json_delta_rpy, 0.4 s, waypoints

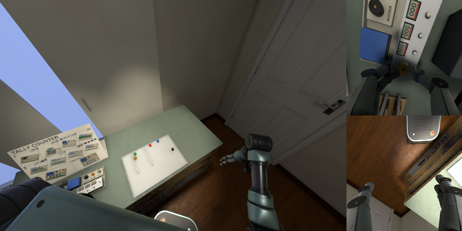R 451 -258 1014, 0 0 -100, 0 100 0, 126, tips 0 -75 146, 12 74 147, -12 74 147. L 101 673 836, 0 0 -100, -58 -82 0, 16, tips 0 17 145, 12 -17 146, -12 -15 146. Base. Head 14 46. Camera 130 21 1664, 68 16 -72, 23 -97 0

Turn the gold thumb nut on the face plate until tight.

{"right": {"position": {"x": 0.4, "y": -0.1, "z": -0.2}}, "left": {"position": {"x": 0.5, "y": 0.2, "z": -0.2}, "rotation": {"roll": -0.1, "pitch": 0.0, "yaw": -54.1}, "grip": 0.02, "thumb": {"thumb_x": 0.0, "thumb_y": -10.0, "thumb_z": -3.5}, "index": {"index_x": 0.0, "index_y": 8.5, "index_z": -2.5}, "middle": {"middle_x": 0.0, "middle_y": 6.0, "middle_z": -2.0}}, "base": {"forward": 0.0, "left": 0.1, "turn_left": 0.0}}
